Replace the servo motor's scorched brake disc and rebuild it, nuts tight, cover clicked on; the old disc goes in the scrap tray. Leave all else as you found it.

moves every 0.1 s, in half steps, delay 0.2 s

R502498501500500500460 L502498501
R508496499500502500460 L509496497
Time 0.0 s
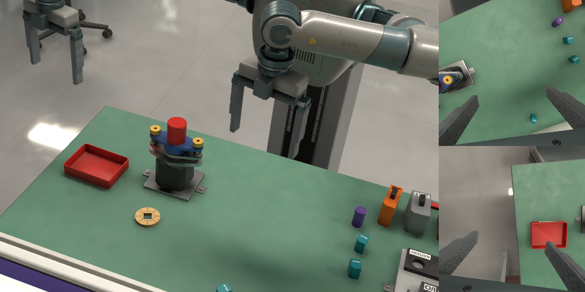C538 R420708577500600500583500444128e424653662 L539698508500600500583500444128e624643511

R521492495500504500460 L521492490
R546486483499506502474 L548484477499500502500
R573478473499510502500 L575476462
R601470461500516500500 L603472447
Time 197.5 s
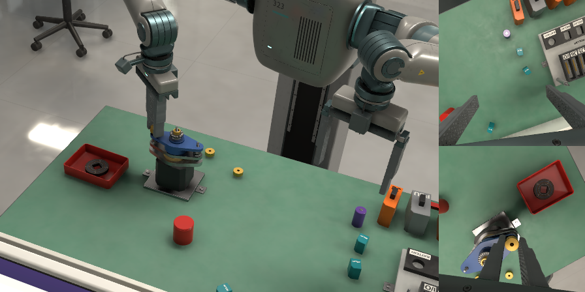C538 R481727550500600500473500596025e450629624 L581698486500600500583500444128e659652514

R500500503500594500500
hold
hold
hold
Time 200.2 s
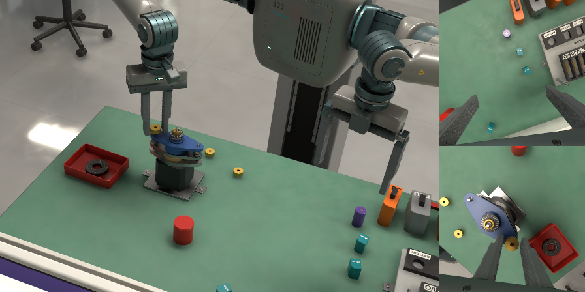C538 R481727550499600500413500450033e440647623 L581698486500600500583500444128e659652514

R500498503500360500500
R500498503500360500500e492528494
R500498503500358500500
R500500503500358500500
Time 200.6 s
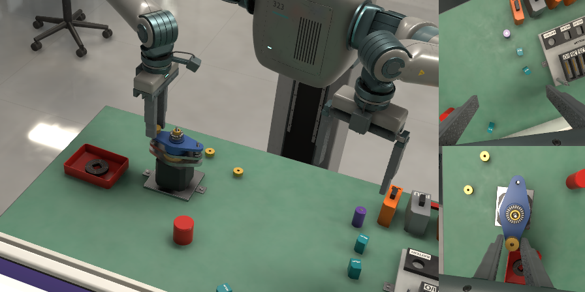C538 R481727550500600500480500402033e438652623 L581698485500600500583500444128e659652514

R500500503501358498500e495528494
R499500502500360500500
R498498503500360500500
R500498503500360500500
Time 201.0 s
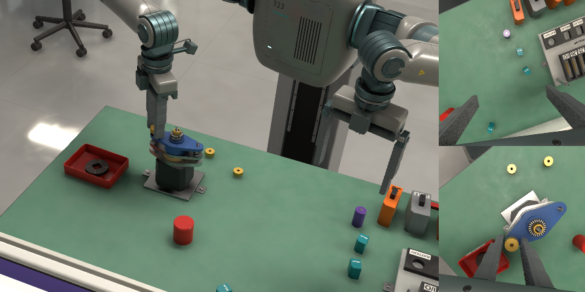C538 R481727550500600500561500421033e437656623 L581698485500600500583500444128e659652514

R499498504500360500500e497524493
R499498502500360500500
R500498503500372500500
R500500503500416500500
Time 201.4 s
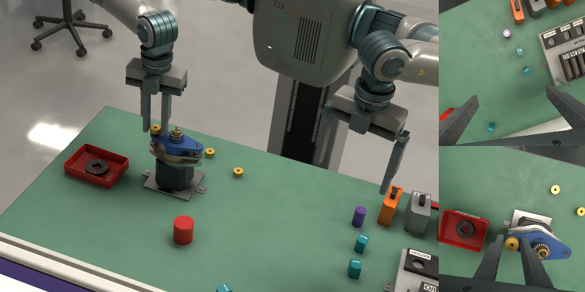C538 R481727550500600500600500494033e436660622 L581698486500600500583500444128e659651514

R500498503500474500467
R499498502500546500500e505490496
R500498503500598500500
R500498503499630502500
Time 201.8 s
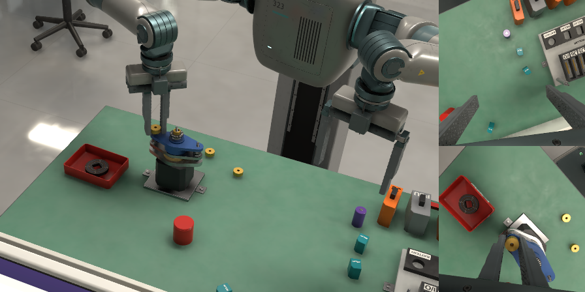C538 R481727550500600500598500521025e436662622 L581698485500600500583500444128e659652514

R500498503500638500500e507476500
R500498503500640500500
R500498503500640500500
R500498503500642500500
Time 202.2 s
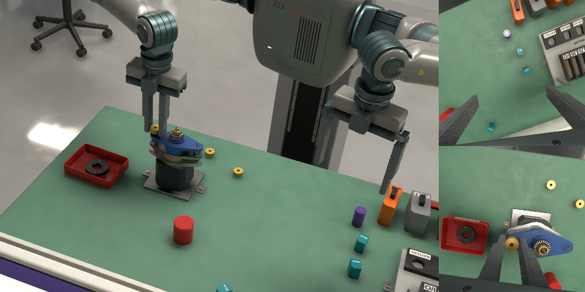C538 R481727550500600500583500444025e437658623 L581698486500600500583500444128e659652514

R500498503500642500500e508478499
R500498503500642500500
R500498503500640500500
R500498503500640500500e511472498
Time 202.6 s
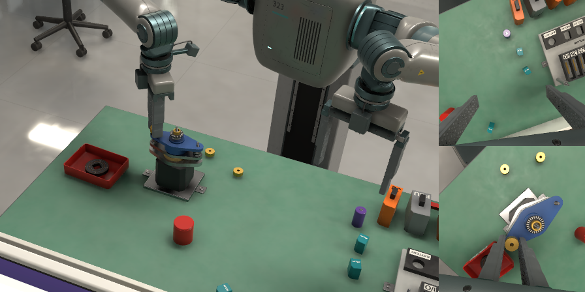C538 R481727550500600500512500401025e438654623 L581698486500600500583500444128e659652514

R500498503500640500500
R500498503500642500500
R500498503500642500500
R500498503500642500500e515470496
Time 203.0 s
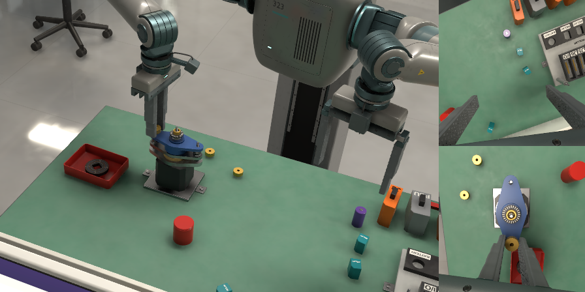C538 R481727550500600500433500426025e439649624 L581698486500600500583500444128e659652514

R500498503500640500500
R500498503500642500500
R500498503500644500500e519468497
R500498503500646500500
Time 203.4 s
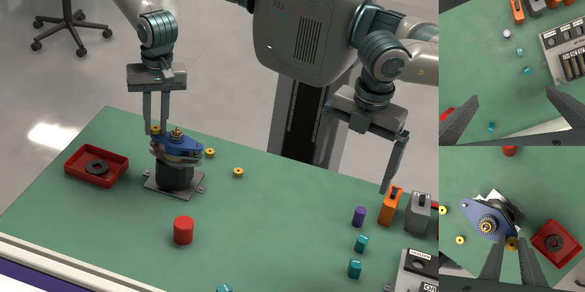C538 R481727550500600500400500502025e442643624 L581698486500600500583500444128e659651514

R500498503500648500500
R500498503500648500500e525462496
R500498503500648500500
R500498503500648500500
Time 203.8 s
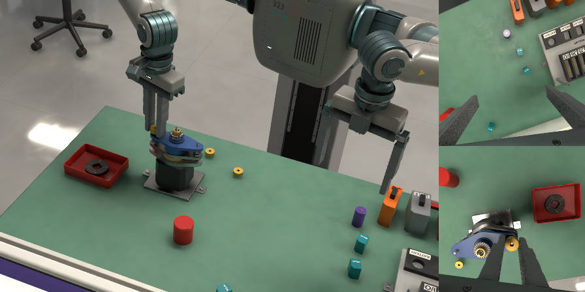C538 R481727550500600500439500579025e445637624 L581698486500600500583500444128e659652514

R500500503500648500500
R500498503500626500500e532464493
R500498503500578500500
R500498503500512500510
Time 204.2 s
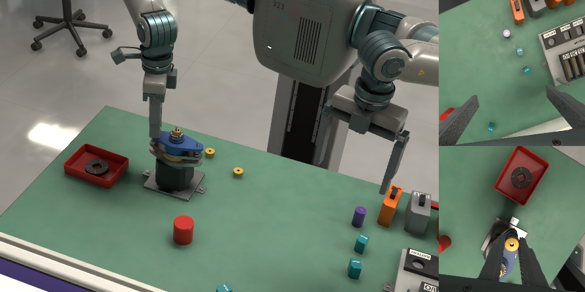C538 R481727550500600500521500598025e450629624 L581698486500600500583500444128e659652514

R500498503500440500508
R499500504500388500500
R498500503500360500500
R498500503500352500500e472546495
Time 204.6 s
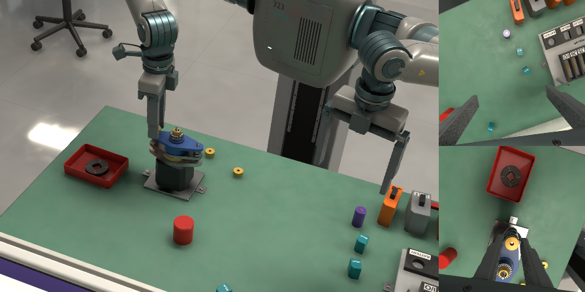C538 R482727550500600500503500600033e449631624 L581698485500600500583500444128e659652514

R499498502500352500500
R500498503500352500500
R500498503500352500500
R498498503500354500500e481542496
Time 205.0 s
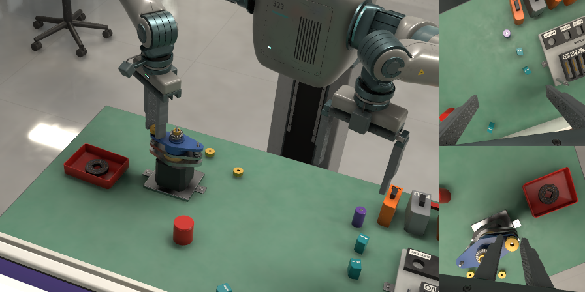C538 R482727550500600501424499565033e444638623 L581698486500600500583500444128e659652514

R498498503500356500500
R500500503501358498500e486536495
R500498503501358498500
R500498503501360498500
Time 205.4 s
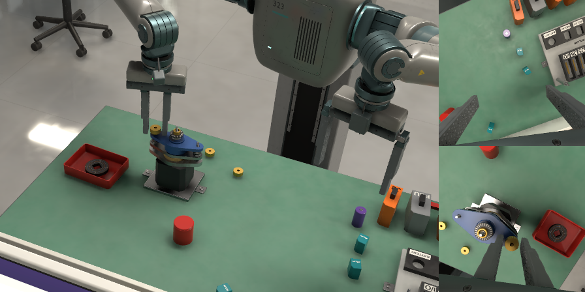C538 R481727550499600500402499482033e441645623 L581698486500600500583500444128e659652514

R499498502498360499500e490530498
R499500502498360499500
R500500503500358500500
R499500504500358500500
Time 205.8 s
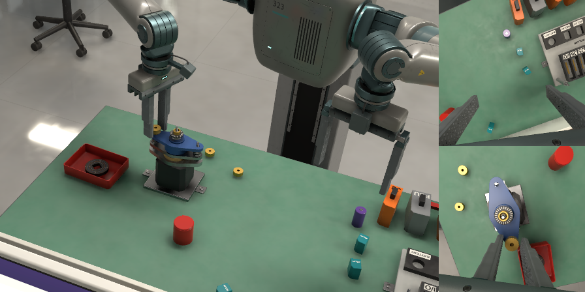C538 R481727550500600500449500414033e439650623 L581698485500600500583500444128e659652514

R500498503500358500500e495526494
R499498504500360500500
R500498503500360500500
R500498503500360500500
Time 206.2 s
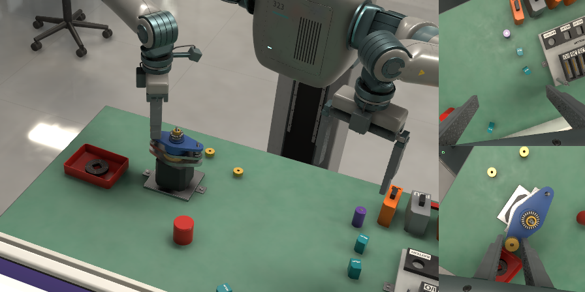C538 R481727550500600500531500405033e438655623 L581698485500600500583500444128e659652514

R499498502502360501500e499522492
R499498502500360500500
R499498502500358500500
R500500503500360500500e497524493
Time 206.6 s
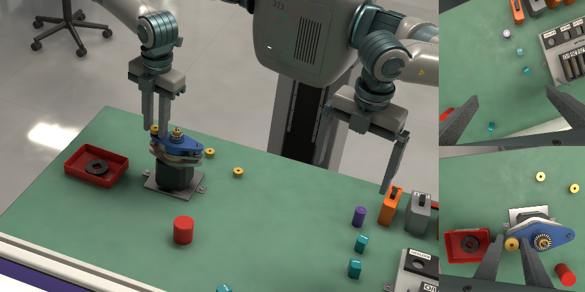C538 R481727550500600500592500461033e437659622 L581698485500600500583500444128e659652514

R499500504500388500500
R500498503500434500500
hold
R500498503
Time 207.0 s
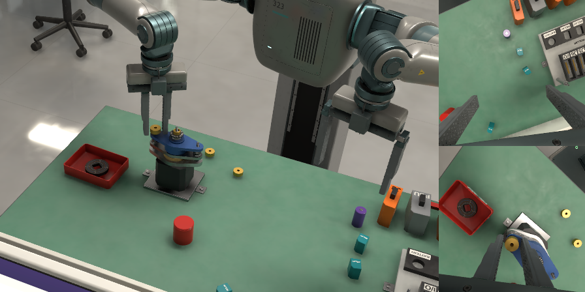C538 R481727550500600500596500529033e436662622 L581698486500600500583500444128e659651514

hold
R499500504500502500467
R498498503500530500500
R500496503500576500500
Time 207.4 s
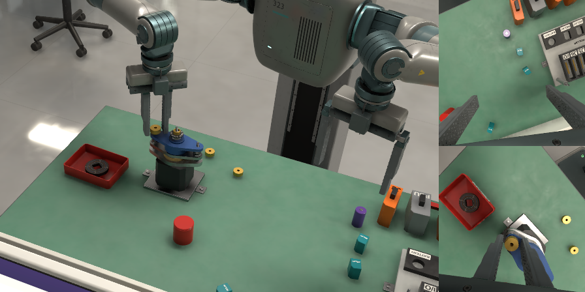C538 R481727550500600500595500531025e436662622 L581698486500600500583500444128e659651514

R500496503500616500500e506482499
R500496503500634500500
R500496503500640500500
R500496503500640500500e507476500
